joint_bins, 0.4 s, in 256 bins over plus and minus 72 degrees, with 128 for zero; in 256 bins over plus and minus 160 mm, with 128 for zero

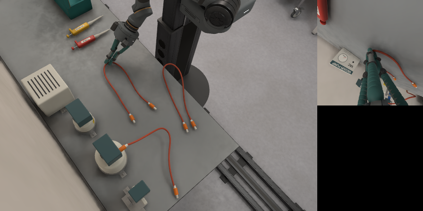R joints 47 108 67 111 -50 -49 104, -130 -451 30, -3 -68 -74, 2 74 -68, 8. Torso joints 805. Base. Camera 533 -759 1064, -29 31 -91, 63 77 6

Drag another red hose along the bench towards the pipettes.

137 123 132 121 121 129 132 1 128 128 128 128
